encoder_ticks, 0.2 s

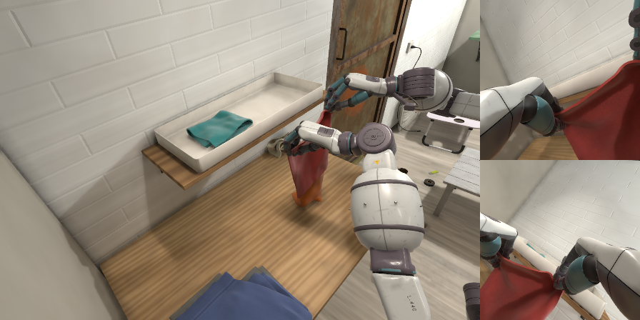R joints 89 57 -39 132 22 -71 56, 753 -222 406, 71 4 -70, 70 5 71, 0, tips 21 50 154, 30 63 155, 7 62 154. L joints 97 25 -55 113 10 -79 65, 839 -47 335, 60 -20 -78, -79 -1 -61, 0, tips 19 -48 154, 31 -61 155, 4 -62 154. Torso joints 374. Base. Camera 689 638 844, 36 -71 -61, -92 -37 -11
3059,2698,1609,3548,2297,1237,2689,0,21,50,154,30,63,155,7,62,154,3147,2335,1418,3333,2163,1151,2788,0,19,-48,154,31,-61,155,4,-62,154,374,0,0,2048

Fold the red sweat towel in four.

3057,2698,1613,3548,2298,1232,2696,0,26,86,137,28,39,143,7,52,148,3152,2335,1417,3331,2168,1153,2780,0,25,-85,137,28,-38,144,7,-51,148,374,0,0,2048
